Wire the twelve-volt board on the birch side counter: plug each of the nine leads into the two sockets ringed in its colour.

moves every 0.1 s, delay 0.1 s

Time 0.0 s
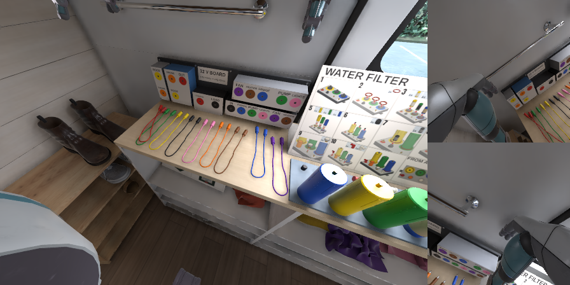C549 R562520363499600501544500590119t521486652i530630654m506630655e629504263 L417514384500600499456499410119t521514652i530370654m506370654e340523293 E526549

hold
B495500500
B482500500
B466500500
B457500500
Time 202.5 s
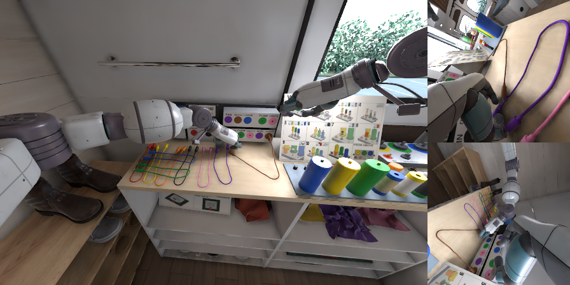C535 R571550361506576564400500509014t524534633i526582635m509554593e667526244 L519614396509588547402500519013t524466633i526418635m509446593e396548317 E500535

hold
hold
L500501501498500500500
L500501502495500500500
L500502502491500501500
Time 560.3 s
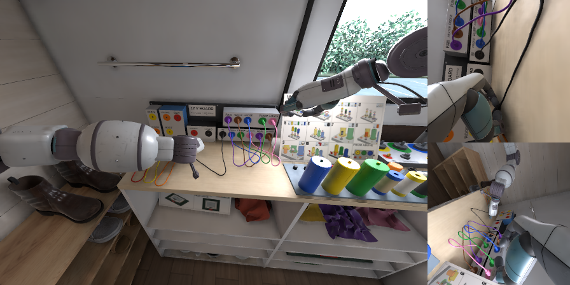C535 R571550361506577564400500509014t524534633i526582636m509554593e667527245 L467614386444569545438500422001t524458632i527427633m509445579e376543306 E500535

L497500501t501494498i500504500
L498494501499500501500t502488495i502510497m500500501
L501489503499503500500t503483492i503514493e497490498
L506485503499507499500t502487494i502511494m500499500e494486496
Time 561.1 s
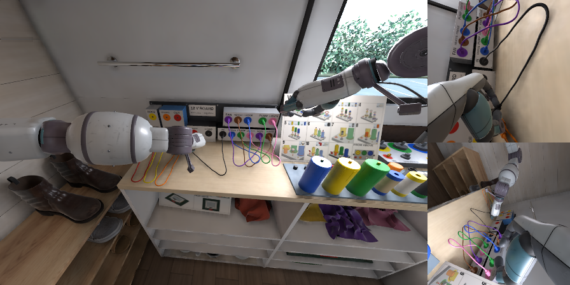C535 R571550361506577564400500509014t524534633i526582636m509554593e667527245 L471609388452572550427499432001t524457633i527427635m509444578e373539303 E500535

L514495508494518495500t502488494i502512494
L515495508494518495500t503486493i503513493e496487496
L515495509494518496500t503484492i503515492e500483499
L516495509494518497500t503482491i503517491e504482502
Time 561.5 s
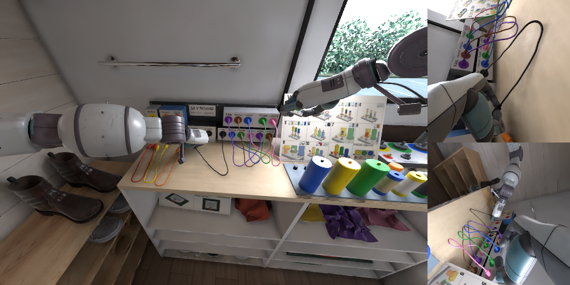C535 R571550361506577564400500509014t524534633i526582636m509554593e667527245 L477607391469579554413499451001t524457633i527427635m509444578e371535301 E500535

L516496509493518497500e507480504
L515495509493518497500i502517490e511477506
L514495510493518498500t504482491e514480508
L515494511493517498500e513495509
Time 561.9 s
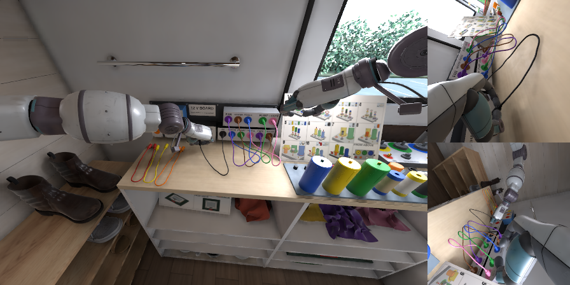C535 R571550361506577564400501509014t524534633i526582636m509554593e667527245 L485605395487585551402499478000t522456633i527428636m509444578e376525304 E500535

L515495510494516498500e511513510
L512498508494515499500e508523509
L509498506496512500500
L508498504497508500500
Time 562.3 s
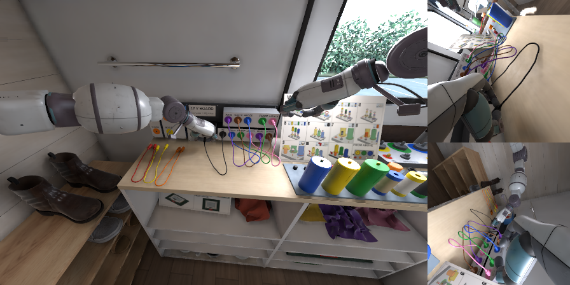C535 R571550361506577564400501509014t524534633i526582636m509554593e667527245 L491604398499589546400500498000t522456633i527428636m509444578e379529307 E500535

L506498502498506500500
L505498502498505500500t505486493i503515491
Lt505490496i502511494m500500499
Lt505492497i502509495
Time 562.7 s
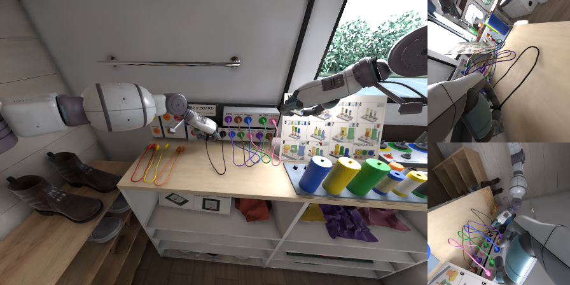C535 R571549361506577564400500509014t524534633i526582636m509554593e667527245 L494603399503590543400500508000t522456633i527428636m509444578e382533309 E500535

Lt503492496
Lm500500501
hold
hold
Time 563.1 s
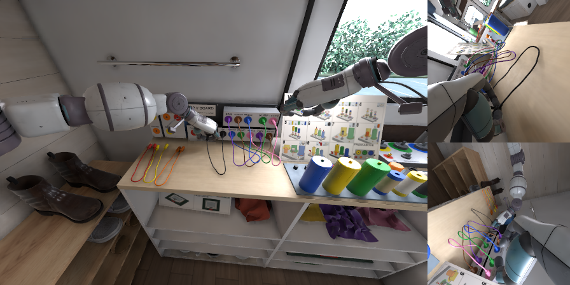C535 R571550361506577564400500509014t524534633i526582636m509554593e667527245 L494603399504590543400500508001t525457633i527428635m509444578e382533309 E500535

L500500504501501500500
L501500508501502500500
L501500510502502500500
L501500509
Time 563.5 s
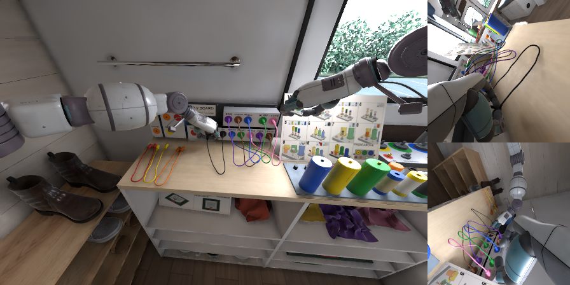C535 R571550361506577564400500509014t524534633i526582636m509554593e667527245 L494602402504590544401500511001t525457633i527428635m509444578e383535310 E500535

L500500507501501500500
L501499506
L500500505
L501500504
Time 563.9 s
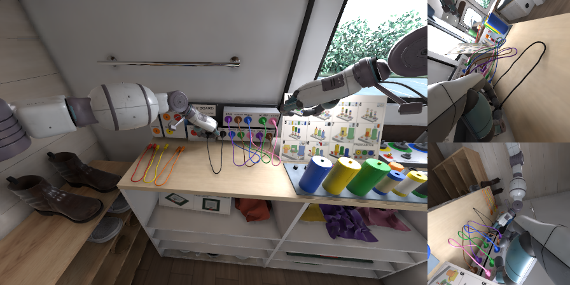C535 R571550361506577564400500509014t524534633i526582636m509554593e667527245 L494602404505589545401500511001t525457633i527428635m509444578e385536311 E500535

hold
L500500502t501489496i501510495
Lt501487495i502511494
Lt501486494i502513493
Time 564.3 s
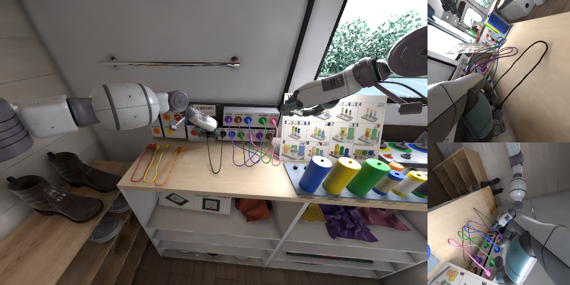C535 R571550361506577564400500509014t524534633i526582636m509554593e667527245 L495602405505589545401500511001t525457634i527428635m509444578e385536311 E500535

Lt501484492i503515492
Lt502482491i504516491
Lt502478488i504520487
Lt504473484i502524483
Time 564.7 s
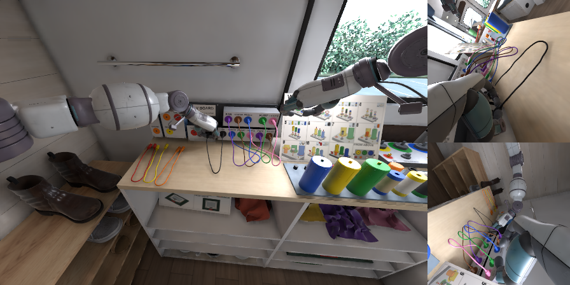C535 R571550361506577564400500509014t524534633i526582636m509554593e667527245 L494602405505589545401500511000t523455633i536430635m509444578e385536311 E500535

Lt506475486i496522484
L499499503t508479490i501522485
L499499506t508477488i504524483e502498501
L499500508t509475486i506526481e503497501
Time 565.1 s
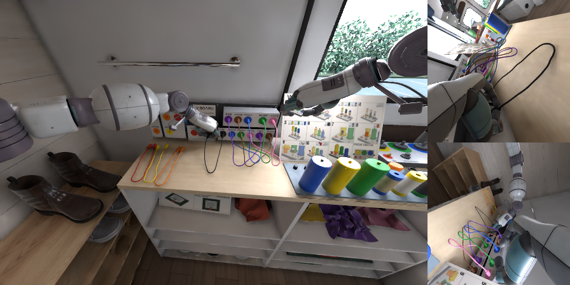C535 R571549361506577564400500509014t524534633i526582636m509554593e667527245 L495603405505589545401500512000t522455632i527428636m509444578e385536312 E500535

L498499508t509473485i506527480
Lt507474485
hold
hold
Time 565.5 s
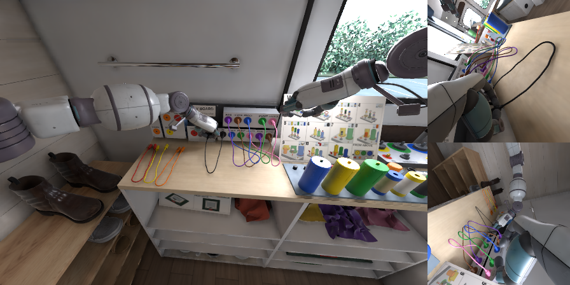C535 R571550361506577564400500509014t524534633i526582636m509554593e667527245 L495603405505589545401499512000t523455632i527428635m509444578e386537312 E500535

L498499503
L498499500
L498499496
L499500493
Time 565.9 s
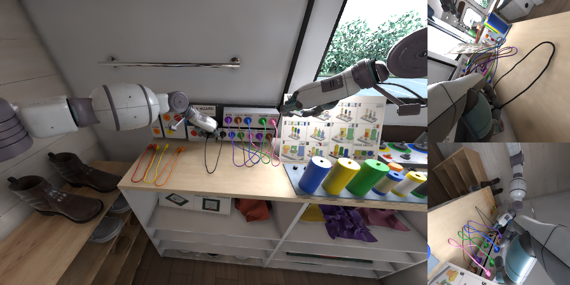C535 R571550361506577564400500509014t524534633i526582636m509554593e667527245 L494603404505589545401500512000t523455632i527428635m509444578e385536311 E500535

L500500492t507477488i506524483
L500500493t507480491i505521486m500499498
L500500496t506484494i504518489m500499497
L500500498t505488495i503515491
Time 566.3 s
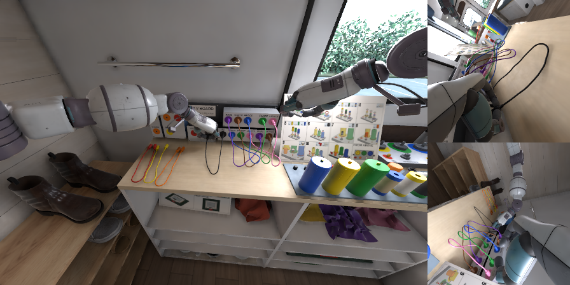C535 R571550361506577564400500509014t524534633i526582636m509554593e667527245 L494603402505589545401500511000t524456633i527428636m509443577e383536310 E500535

Lt503488495i503514491m500501500
hold
Lm500501502
hold
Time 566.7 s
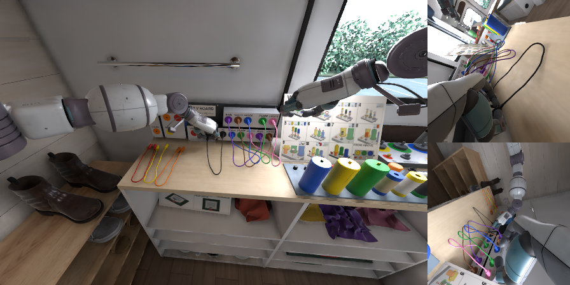C535 R571550361506577564400500509014t524534633i526582636m509554593e667527245 L494603402505589545401500511000t526456634i527428635m509444577e383536310 E500535

hold
L500500500498500500500
L500500501495500500500
L500500502491500501500
L500500502488500501500e514500509
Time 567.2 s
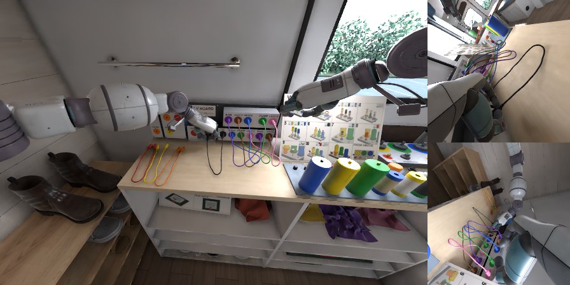C535 R571550361506577564400501509014t524534633i526582636m509554593e667527245 L494603402504592539401500511000t526456634i527428635m509444577e385536311 E500535

L501500502489500501500
L500500502491499501500
L500499501493499501500
hold
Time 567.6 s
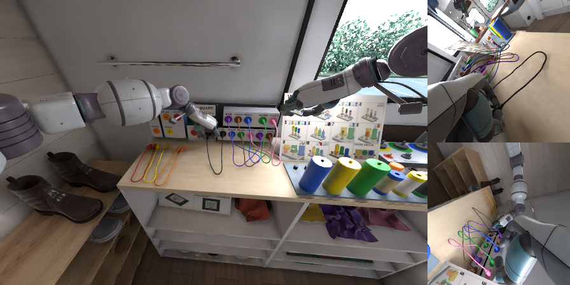C535 R571550361506577564400500509014t524534633i526582636m509554593e667527245 L494603402503596527401500511000t526456634i527428635m509444577e389536313 E500535

L500500500498500500500
hold
hold
L500500503
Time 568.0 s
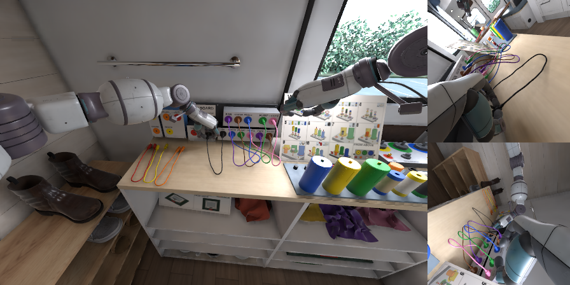C535 R571550361506577564400500509014t524534633i526582636m509554593e667527245 L494603401503597524401501511000t526456634i527428635m509444577e390536314 E500535

L501500506
L501501507
L501501506
L500500504
